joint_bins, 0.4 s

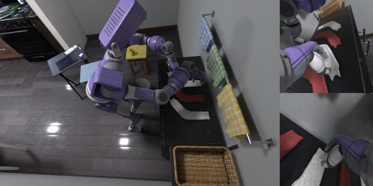R joints 86 3 -60 66 20 -76 53, 644 44 845, 0 0 -100, 100 0 0, 40, tips 15 19 125, 21 75 126, 4 74 126, -12 75 122. L joints 58 52 -39 114 69 -65 -17, 458 152 843, 0 0 -100, -52 86 0, 40, tips 15 -20 124, 21 -74 126, 4 -75 125, -12 -75 122. Torso joints 407. Base. Camera 338 -596 1750, -14 52 -84, 99 3 -15

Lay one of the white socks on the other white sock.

128 126 128 124 127 130 128 107 128 128 128 128 128 128 128 128 128 128 128 128 127 127 127 126 127 130 126 106 128 128 128 128 128 128 128 128 128 128 128 128 128 128 128 128
